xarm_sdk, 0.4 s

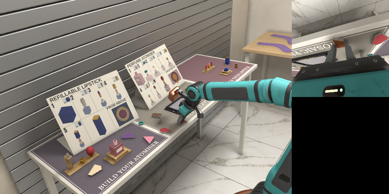R 528 -140 898, 45 -11 -89, 24 97 0, 27. Camera 41 966 1701, 47 -75 -47, -87 -48 -10
arm.set_servo_cartesian([528.4, -139.7, 898.3, 179.7, 27.4, 165.9])
arm.set_gripper_position(208)

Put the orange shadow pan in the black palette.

arm.set_servo_cartesian([528.3, -145.2, 923.8, 179.6, 27.0, 162.8])
arm.set_gripper_position(146)
